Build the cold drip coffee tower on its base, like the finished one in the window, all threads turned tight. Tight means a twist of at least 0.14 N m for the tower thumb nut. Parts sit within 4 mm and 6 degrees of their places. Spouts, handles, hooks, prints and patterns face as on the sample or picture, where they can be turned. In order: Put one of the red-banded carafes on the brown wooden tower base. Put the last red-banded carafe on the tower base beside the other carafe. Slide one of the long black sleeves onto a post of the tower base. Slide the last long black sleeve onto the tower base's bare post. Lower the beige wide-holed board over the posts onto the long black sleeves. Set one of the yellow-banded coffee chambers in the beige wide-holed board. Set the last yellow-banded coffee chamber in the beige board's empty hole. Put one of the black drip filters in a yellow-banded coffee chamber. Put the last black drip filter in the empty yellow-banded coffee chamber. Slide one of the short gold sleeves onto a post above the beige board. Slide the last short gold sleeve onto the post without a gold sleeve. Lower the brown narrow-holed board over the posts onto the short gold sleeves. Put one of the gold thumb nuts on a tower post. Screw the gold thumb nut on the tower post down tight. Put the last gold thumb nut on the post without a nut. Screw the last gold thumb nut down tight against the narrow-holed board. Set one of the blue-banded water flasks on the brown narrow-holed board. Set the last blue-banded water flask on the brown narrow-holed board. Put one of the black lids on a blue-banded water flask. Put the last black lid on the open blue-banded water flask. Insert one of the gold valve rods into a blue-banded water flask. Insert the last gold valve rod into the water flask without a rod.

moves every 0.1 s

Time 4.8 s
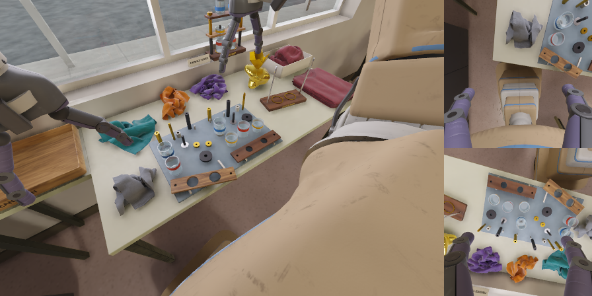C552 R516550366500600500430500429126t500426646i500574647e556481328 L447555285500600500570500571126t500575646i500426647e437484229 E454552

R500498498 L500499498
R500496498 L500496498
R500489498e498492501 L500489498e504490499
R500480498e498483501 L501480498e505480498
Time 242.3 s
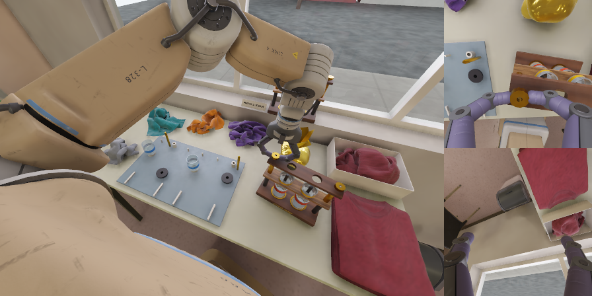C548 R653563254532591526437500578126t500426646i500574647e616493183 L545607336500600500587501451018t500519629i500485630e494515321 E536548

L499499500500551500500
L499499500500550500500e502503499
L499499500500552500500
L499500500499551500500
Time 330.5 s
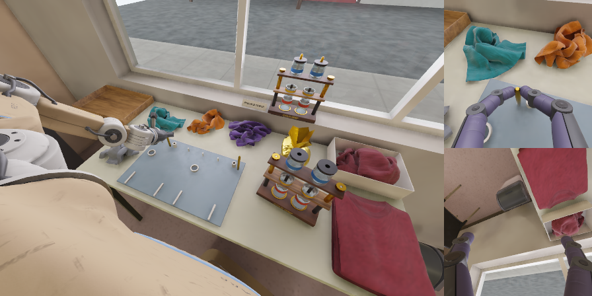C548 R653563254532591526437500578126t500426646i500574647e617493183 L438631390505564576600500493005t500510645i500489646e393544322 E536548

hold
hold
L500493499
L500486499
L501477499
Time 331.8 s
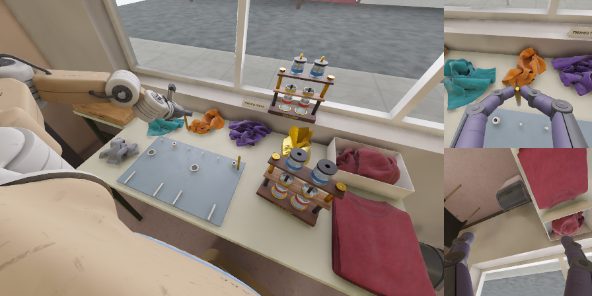C548 R653563254532591526437500578126t500426646i500574647e617493183 L466602391520564574597500475005t500510645i500489646e397539326 E536548

L553477494500510500500
L553479490500511500500
L555477488500511500500
L554478485500511501500
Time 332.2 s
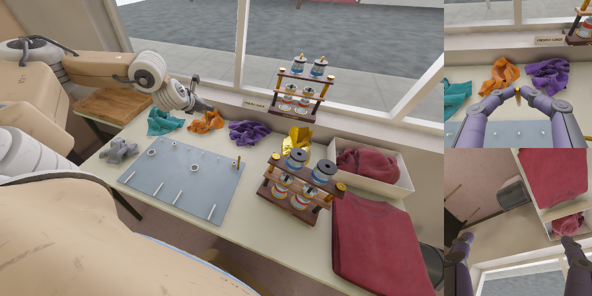C548 R653563254532591526437500578126t500426646i500574647e617493183 L489593387531564570592500460005t500510645i500489646e411534336 E536548

L552479484500510500500
L551479481500510500500
L550478478500510500500e541484511
L550478476500510500500e542482508
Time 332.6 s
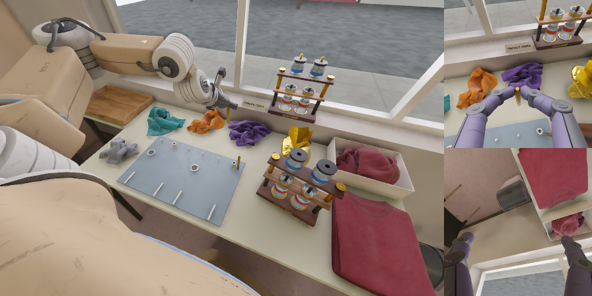C548 R653563254532591526437500578126t500426646i500574647e617493183 L511585379540564565585500447005t500510645i500489646e428529342 E536548

L549478474500510500500e539482504
L546480472500510500500e539485502
L546478469500511500500e538486500
L544479467500510499500e537485497
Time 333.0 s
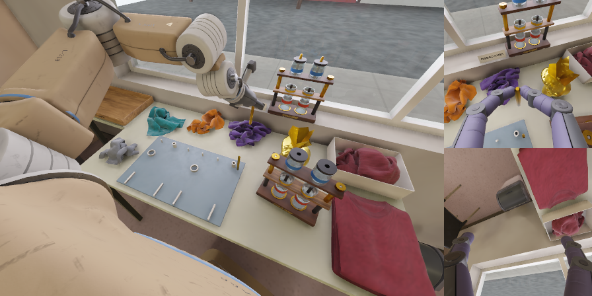C548 R653563254532591526437500578126t500426646i500574647e617493183 L530577367549564558576501435005t500510645i500489646e444522343 E536548

L542479465500510499500
L540479464500510500500
L540479462500511500500
L537480460500510500500e533477485
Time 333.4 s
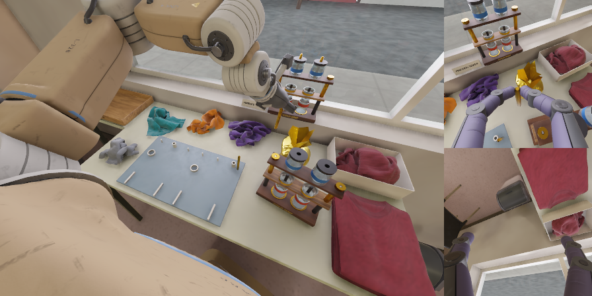C548 R653563254532591526437500578126t500426646i500574647e616493183 L548569352557564551566500425005t500510645i500489646e459515340 E536548

L534480459500510500500e530476483
L534481455500510499500e531481482
L532486454499510499500
L529492455500510500500
